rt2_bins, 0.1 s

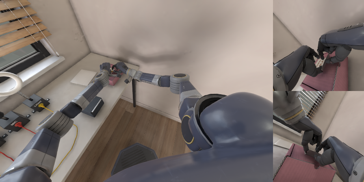R 731 -92 89, 61 55 -57, 52 26 81, 1, tips 16 36 123, 18 58 125, 7 45 63, -10 43 56, -22 42 51. L 741 -61 88, 56 -16 -82, -79 22 -58, 16, tips 15 -27 123, 15 -73 125, 6 -44 74, -10 -40 66, -22 -39 60. Base. Camera 101 -29 606, 55 -23 -80, -39 -92 0

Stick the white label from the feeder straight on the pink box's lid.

0 127 128 128 128 128 128 255 128 128 128 128 128 128 128 128 128 128 128 128 128 128 128 128 128 128 128 128 128 136 128 129 128 128 128 128 128 128 128 128 128 128 128 128 128 128 128 128
